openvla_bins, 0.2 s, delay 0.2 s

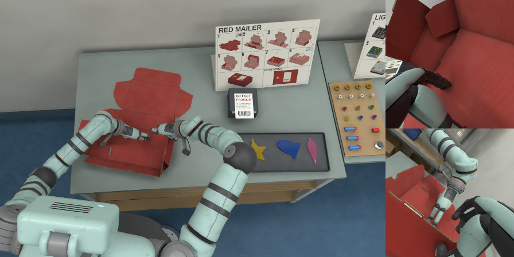R -112 30 1341, -16 30 94, -93 -36 -4, 30, tips 13 10 91, 13 69 92, 5 37 62. L -239 35 1466, 5 16 99, -98 -15 8, 80, tips 14 6 102, 18 -83 106, 3 -90 105. Base. Camera 1395, 1 -36 -93

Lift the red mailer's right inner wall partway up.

162 137 134 128 128 128 93 127 128 129 128 128 128 128 128 128 127 116 95 127 127 123 253 126 131 129 127 121 126 128 128 128 128 128 128
